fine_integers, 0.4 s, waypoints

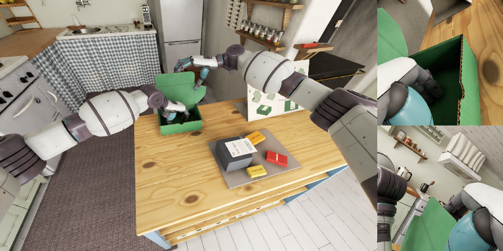R 871 -157 234, 11 60 -79, 23 76 61, 104, tips 22 -4 153, 29 119 155, 6 120 154. L 794 -86 22, 6 2 -100, -46 89 -1, 85, tips 21 -4 153, 30 -110 154, 6 -110 154. Base. Head -13 45. Camera 219 -18 574, 69 -16 -71, -22 -97 0
87093,-15683,23355,3906,29151,10093,10352,2223,-432,15342,2916,11949,15462,594,11971,15416,79367,-8638,2233,-7288,29874,77,8544,2095,-382,15269,2962,-10957,15407,565,-10976,15448,0,0,0,-2255,7901

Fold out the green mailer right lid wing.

85867,-15025,22671,-726,30702,8650,10339,2058,-363,15343,2937,11926,15470,596,11988,15417,79401,-8492,849,-7254,29864,-79,8214,2136,-789,15407,2979,-11035,15524,572,-10943,15453,18,-10,-4,-2255,7902
